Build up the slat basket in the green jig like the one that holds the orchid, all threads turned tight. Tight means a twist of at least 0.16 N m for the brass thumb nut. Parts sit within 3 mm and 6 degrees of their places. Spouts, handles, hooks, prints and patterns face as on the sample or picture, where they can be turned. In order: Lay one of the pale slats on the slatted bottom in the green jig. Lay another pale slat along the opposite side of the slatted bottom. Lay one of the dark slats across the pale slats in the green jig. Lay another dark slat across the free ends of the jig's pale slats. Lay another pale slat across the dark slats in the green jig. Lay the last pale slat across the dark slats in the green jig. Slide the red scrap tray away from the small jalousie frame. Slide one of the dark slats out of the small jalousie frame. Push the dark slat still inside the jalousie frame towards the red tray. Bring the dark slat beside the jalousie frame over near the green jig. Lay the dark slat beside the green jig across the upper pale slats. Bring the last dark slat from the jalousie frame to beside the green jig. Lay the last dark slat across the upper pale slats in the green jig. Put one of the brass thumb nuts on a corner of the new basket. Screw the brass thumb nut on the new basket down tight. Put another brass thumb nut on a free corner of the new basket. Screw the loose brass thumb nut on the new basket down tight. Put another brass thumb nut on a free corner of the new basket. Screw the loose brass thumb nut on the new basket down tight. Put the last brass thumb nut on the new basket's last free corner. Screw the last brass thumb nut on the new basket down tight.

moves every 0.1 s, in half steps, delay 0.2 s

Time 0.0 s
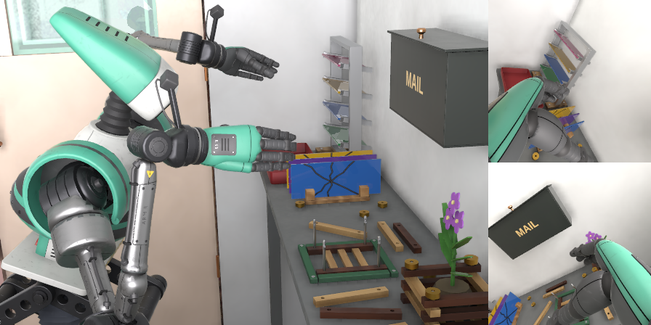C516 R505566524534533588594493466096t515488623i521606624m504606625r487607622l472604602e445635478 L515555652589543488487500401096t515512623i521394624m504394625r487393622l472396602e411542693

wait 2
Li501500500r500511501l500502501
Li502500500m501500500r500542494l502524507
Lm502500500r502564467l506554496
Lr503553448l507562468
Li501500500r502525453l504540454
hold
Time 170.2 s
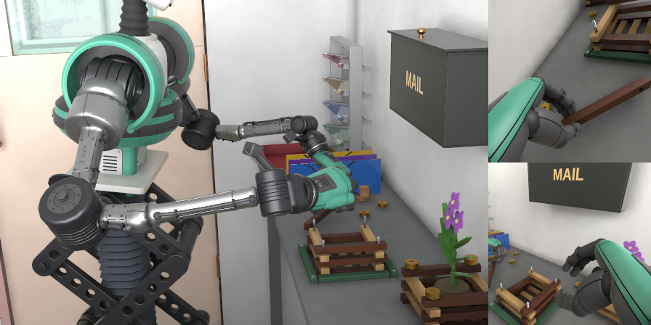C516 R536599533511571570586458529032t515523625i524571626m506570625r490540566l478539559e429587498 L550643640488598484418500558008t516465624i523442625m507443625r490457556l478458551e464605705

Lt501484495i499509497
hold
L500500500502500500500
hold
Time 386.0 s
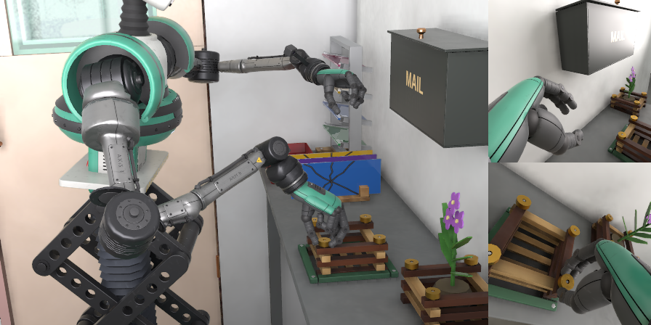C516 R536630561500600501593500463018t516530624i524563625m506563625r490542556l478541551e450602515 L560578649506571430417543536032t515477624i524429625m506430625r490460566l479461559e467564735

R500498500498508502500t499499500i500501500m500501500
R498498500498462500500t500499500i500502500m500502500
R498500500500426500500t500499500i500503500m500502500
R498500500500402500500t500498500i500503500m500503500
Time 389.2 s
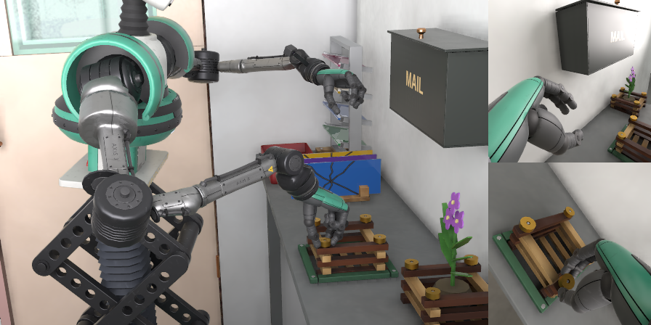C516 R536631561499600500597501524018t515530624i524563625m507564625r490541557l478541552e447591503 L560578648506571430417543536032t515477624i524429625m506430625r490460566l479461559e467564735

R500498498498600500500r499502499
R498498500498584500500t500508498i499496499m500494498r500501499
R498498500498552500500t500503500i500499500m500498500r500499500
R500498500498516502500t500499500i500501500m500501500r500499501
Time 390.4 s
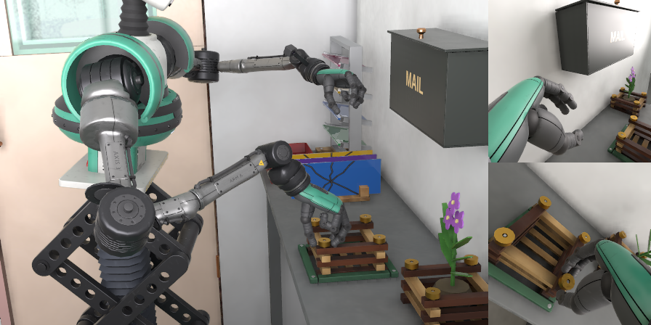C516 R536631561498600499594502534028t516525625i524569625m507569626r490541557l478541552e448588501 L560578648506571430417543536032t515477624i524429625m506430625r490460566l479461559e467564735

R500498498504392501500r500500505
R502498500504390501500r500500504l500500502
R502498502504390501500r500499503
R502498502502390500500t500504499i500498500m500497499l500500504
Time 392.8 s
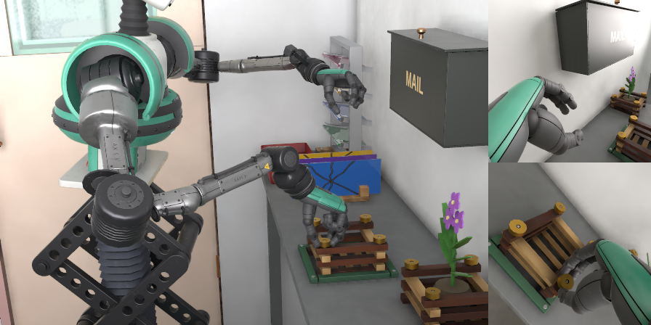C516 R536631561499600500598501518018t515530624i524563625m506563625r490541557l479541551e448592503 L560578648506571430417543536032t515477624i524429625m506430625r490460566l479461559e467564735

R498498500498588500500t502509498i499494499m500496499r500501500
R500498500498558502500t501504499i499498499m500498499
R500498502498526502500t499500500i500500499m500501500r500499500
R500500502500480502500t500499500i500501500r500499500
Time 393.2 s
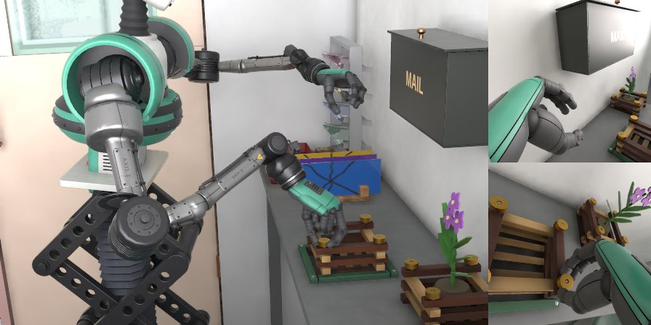C516 R536630561500600501588500452018t515530624i524563626m506563625r490543556l478542551e453603518 L560578648506571430417543536032t515477624i524429625m506430625r490460566l479461559e467564735

R500500500500440500500t500498500i500502500m500502500
R498500500500410500500t500498500i500502500m500503500
R498500500500396500500t500497500i500503500m500503500
R498500502500390500500t500498500
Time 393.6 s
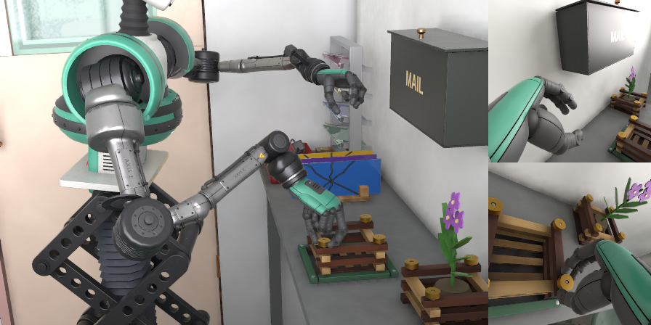C516 R537631561500600500596500472022t515528624i524565625m506564625r490542556l478542551e449598510 L560578648506571430417543536032t515477624i524429625m506430625r490460566l479461559e467564735

R500500500502388500500i500502500m500502500r500499502l500499502
R500498500502390500500r500499504l500499503
R500498498502392500500r500499503l500499503
R500498498502392500500t500499500r500500506l501498505
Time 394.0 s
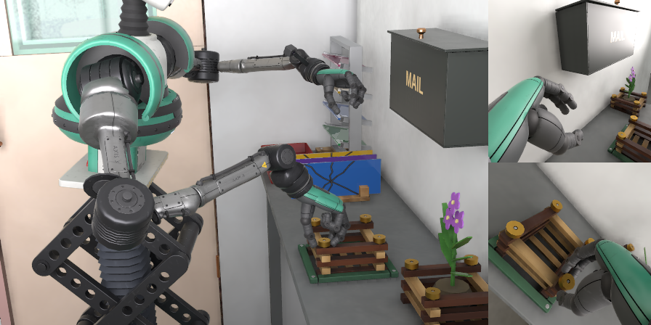C516 R536631561499600499582502558027t515526624i524568625m506568625r490541558l478541553e449584498 L560578648506571430417543536032t515477624i524429625m506430625r490460566l479461559e467564735

R502498500502390500500m500501500r500500505
R502498502502390500500r500500504l501499504
R502498502502390500500t500501500i500499500m500500501r500500503l500500503
R500498500502398502500t500505500i500495500m500496500
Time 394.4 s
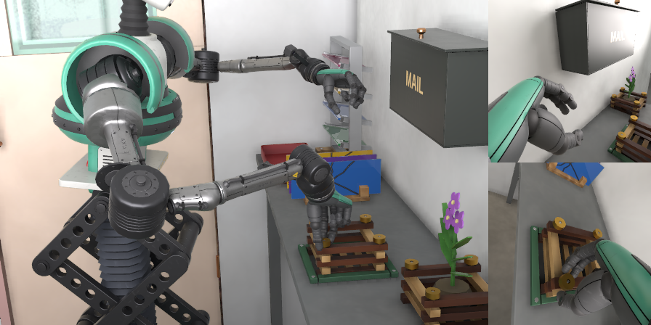C516 R536631561500600498526502596028t515525624i524568625m506568625r490540564l479539557e461584502 L560578648506571430417543536032t515477624i524429625m506430625r490460566l479461559e467564735

R500498500502410502500
R500498500500440502500t500505500i500495500m500495500
R500498500500474500500t500504500i500495500m500495500
R500498500500494500500t500500499i499499500m501500500
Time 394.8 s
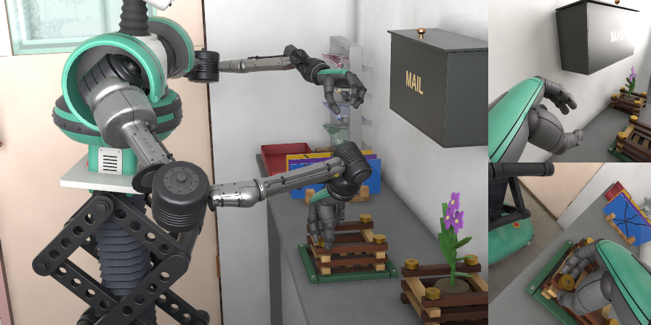C516 R536631561499600500456500590021t515529624i524564625m506565625r490540566l478539560e475584511 L560578648506571430417543536032t515477624i524429625m506430625r490460566l479461559e467564735

Rt500504499i499498499m500499499
Rt500508497i499497498m500498498r500500497l501500497
R500500500500524500500
R500500500500556500500t500508498i499496499m500496499r500500497
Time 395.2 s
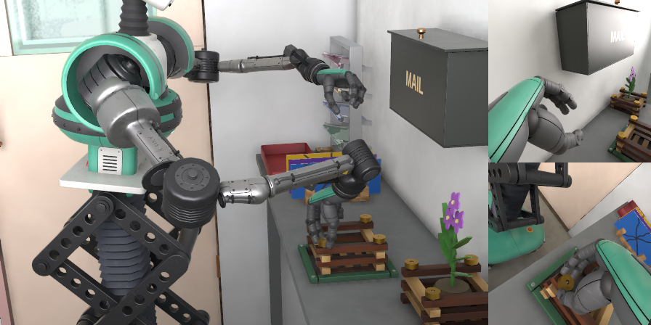C516 R537631561499600500453500588019t516529624i524563625m506564625r490540565l479539559e475584511 L560578648506571430417543536032t515477624i524429625m506430625r490460566l479461559e467564735

R498498498500584500500r500500497l501500497
R498498498500600500500r500500497
R500500500500608500500t501508498i499495499m500495498
R500500500500610500500t502509498i499494499r500500497l500500498
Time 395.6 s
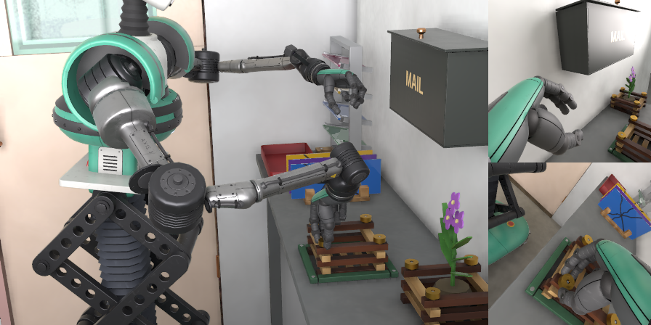C516 R536631561499600499496501600018t515530624i524564625m506565625r490540562l479539556e463584503 L560578648506571430417543536032t515477624i524429625m506430625r490460566l479461559e467564735

R500498500500608498500t502510498l500500498
R498500500500606498500m500495498r500501497e446514493
R498500500500606498500i499494498l500501498
R498500500500608500500
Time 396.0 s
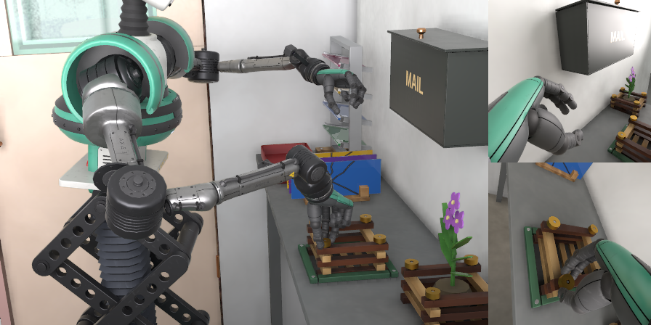C516 R536631561499600499575501566018t515531624i524563626m506564625r491540558l479539553e450583498 L560578648506571430417543536032t515477624i524429625m506430625r490460566l479461559e467564735

R500500500500610500500e495568556
R500500500500612500500r499501499l500501499
R498498500498604500500
R498498500498592502500t501509497
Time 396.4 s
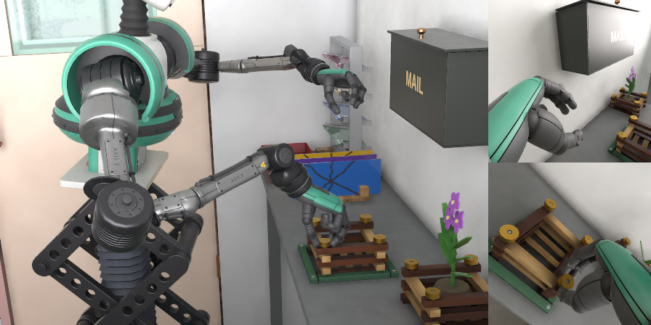C516 R536631561500600501600500503018t515531624i524563625m506564625r491541557l479540552e448596508 L560578648506571430417543536032t515477624i524429625m506430625r490460566l479461559e467564735

R500498500498566502500t500504499i499497499m500498499
R500498500498534500500t499500500i500499500m500501500r501499501l500499500
R500498502498490500500t500499500i500501500
R498500500500452502500t500499500i500502500m500502500
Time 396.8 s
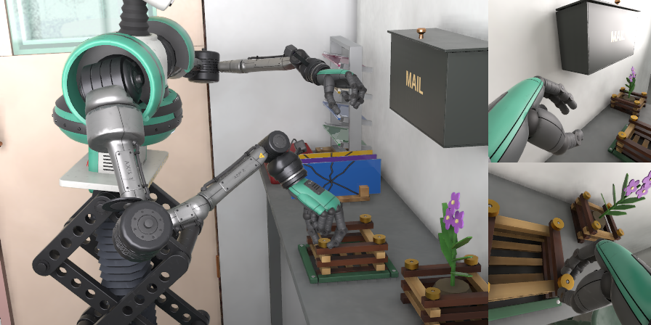C516 R537631561500600500585500447019t515530624i524564625m506565625r490541556l478541551e452605521 L560578649506571430417543536032t515477624i524429625m506430625r490460566l479461559e467564735

R498500500500424502500t500498500i500503500m500502500e473454428
R498500500500408500500t500497500i500504500m500504500
R500500500500402500500m500502500
R500500500502400500500
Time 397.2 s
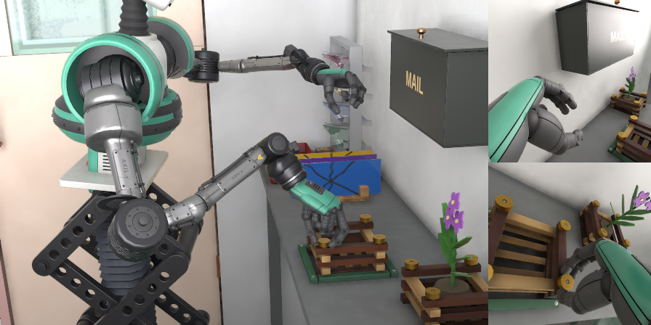C516 R536631561499600499600501492024t515527624i524567626m506567625r491541557l478540551e448597508 L560578648506571430417543536032t515477624i524429625m506430625r490460566l479461559e467564735

R500498500502400500500t500499500r499500503l501499503
R500498500502400500500t500499500r499499504
R500498498502402500500r499500507l501499506
R500498498504402501500r500500505
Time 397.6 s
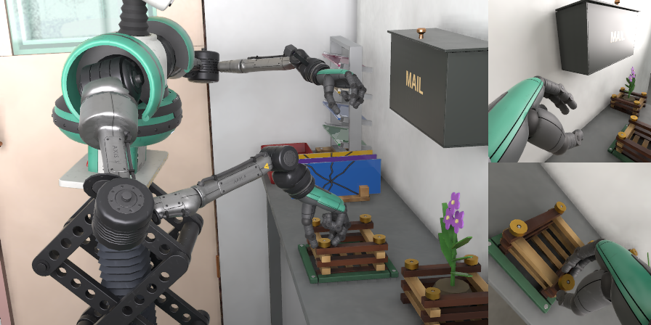C516 R536631561499600498585502553027t515526624i524568625m506569625r490540559l479539553e449585498 L560578648506571430417543536032t515477624i524429625m506430625r490460566l479461559e467564735

R500500500504400501500
R500498502502400500500r500500502l500500502
R500498502502400500500r500500502
R500498502500400500500t500501500i500499500l500500502
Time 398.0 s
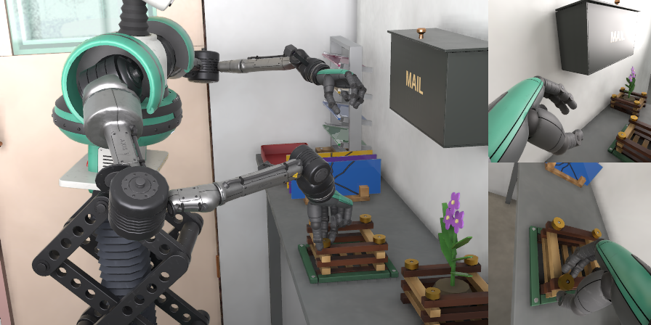C516 R536631561500600499520501598028t515525624i524568625m506568625r490540565l479539558e460584502 L560578648506571430417543536032t515477624i524429625m506430625r490460566l479461559e467564735

R502500502500408502500t500505500i500495500m500496500
R502500500500420502500
R500498500500444502500t500505500i500494500m500496500
R500498500500474500500t499499500i500494500m500495500
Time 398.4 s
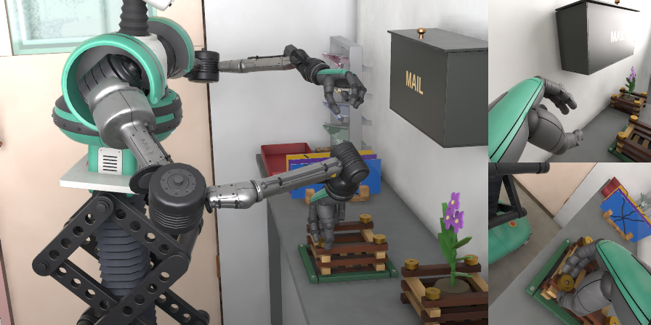C516 R537631561499600500461500592024t515527624i524566626m506567625r490540566l479539559e475585511 L560578648506571430417543536032t515477624i524429625m506430625r490460566l479461559e467564735

Ri500494500
Rt499502499i499498499m500500499
Rt500508498i499498499m500500499r500500499l500501499
R500500498500520500500t501515496i499496498m500497498r500500497l501501498
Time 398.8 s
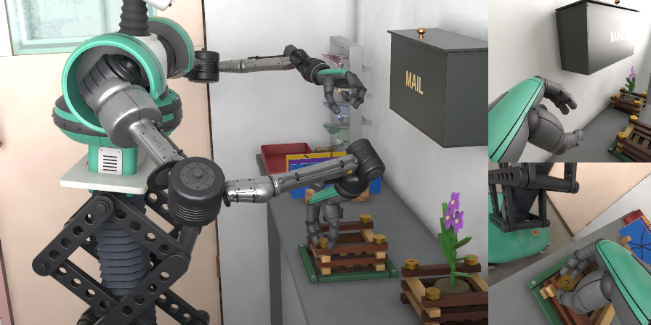C516 R537631561499600500445500584020t516527625i525561626m506563626r490540566l479539560e477584513 L560578648506571430417543536032t515477624i524429625m506430625r490460566l479461559e467564735

R500500500500548500500t501520494i499491497m500493497l501500497
R500500500500574500500t501519494i498490497m500491497r500500497l501500497
R500500500500592500500r500500497
R500500500500600500500t502518495m499491497r500500497l500500498
